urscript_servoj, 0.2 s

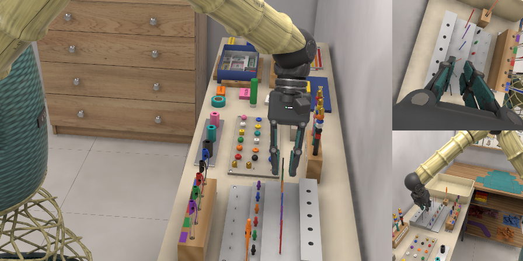R joints 139 13 28 99 -54 -72 143, 746 -193 122, -5 -42 -91, -99 12 0, 21. Torso joints 463. Camera 599 -1084 744, -3 85 -52, 100 3 0
servoj([2.4318, 0.2318, 0.4901, 1.7259, -0.9349, -1.2603, 2.5004])
rq_move(207)
set_torso([0.463])

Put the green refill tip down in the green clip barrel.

servoj([2.4297, 0.2326, 0.4903, 1.7322, -0.9435, -1.2483, 2.5057])
